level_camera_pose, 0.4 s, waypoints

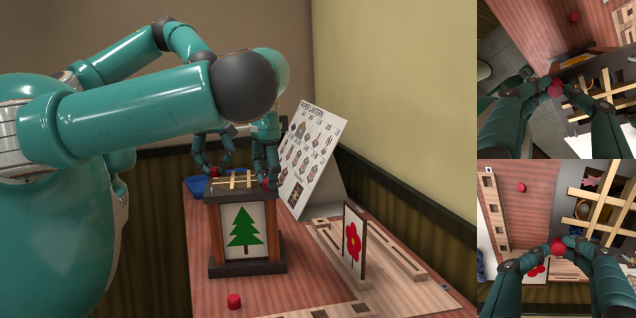R 37 301 876, -1 100 1, -23 -1 97, 14, tips 0 -16 145, 12 16 146, -12 15 146. L -80 301 999, 0 100 0, 91 0 -42, 13, tips 0 16 145, 12 -15 146, -12 -15 146. Base. Camera 506, -2 27 96, 100 9 0
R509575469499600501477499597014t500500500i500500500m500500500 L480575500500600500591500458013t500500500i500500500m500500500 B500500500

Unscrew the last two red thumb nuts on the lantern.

R510575469499600501406499535000t500526486i500479491m500480492 L480575500500600500585500552000t500473485i500520491m500520491
